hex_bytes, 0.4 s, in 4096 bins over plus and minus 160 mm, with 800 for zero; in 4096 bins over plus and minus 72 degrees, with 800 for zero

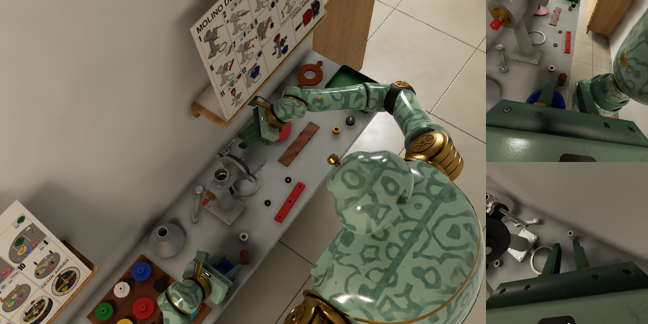R -94 1427 837, -70 70 -13, -8 10 99, 23. L -126 1381 455, 49 61 62, 79 0 -62, 39. Base. Camera 2315, -6 88 47, 100 7 0

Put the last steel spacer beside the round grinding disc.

7CB85B9427C57AC77AC9B800800800800800800A57800800800
